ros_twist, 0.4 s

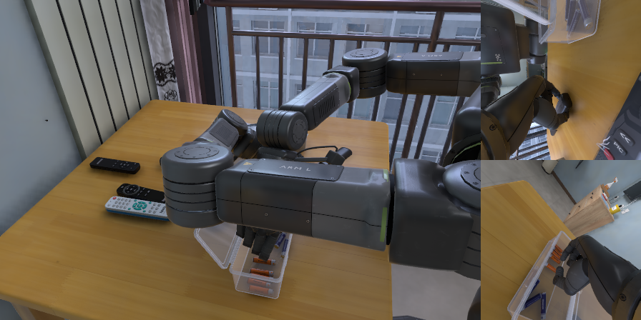R 349 229 42, 13 9 -99, -49 87 2, 5, tips 18 32 106, 18 62 108, 6 43 74, -10 40 66, -22 39 59. L 430 7 13, -5 -65 -76, 100 -8 0, 17, tips 13 -26 124, 14 -70 125, 7 -45 62, -10 -43 55, -22 -42 51. Base. Camera 54 589 573, 56 -59 -58, -75 -66 -5

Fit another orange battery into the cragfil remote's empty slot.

right_twist: {linear: {x: 0.001, y: 0.002, z: -0.075}, angular: {x: 0.18, y: -0.16, z: 0.00}}
right_gripper: {position: 0.005}
right_thumb: {thumb_x: 0.000, thumb_y: 0.000, thumb_z: 0.000}
right_index: {index_x: 0.000, index_y: 0.000, index_z: 0.000}
right_middle: {middle_x: 0.000, middle_y: 0.000, middle_z: 0.000}
right_ring: {ring_x: 0.000, ring_y: 0.000, ring_z: 0.000}
right_little: {little_x: 0.000, little_y: 0.000, little_z: 0.000}
left_twist: {linear: {x: 0.000, y: 0.000, z: 0.000}, angular: {x: 0.00, y: 0.00, z: 0.00}}
left_gripper: {position: 0.002}
left_thumb: {thumb_x: 0.000, thumb_y: 0.000, thumb_z: 0.000}
left_index: {index_x: 0.000, index_y: 0.000, index_z: 0.000}
left_middle: {middle_x: 0.000, middle_y: 0.000, middle_z: 0.000}
left_ring: {ring_x: 0.000, ring_y: 0.000, ring_z: 0.000}
left_little: {little_x: 0.000, little_y: 0.000, little_z: 0.000}
cmd_vel: {linear: {x: 0.000, y: 0.000}, angular: {z: 0.000}}
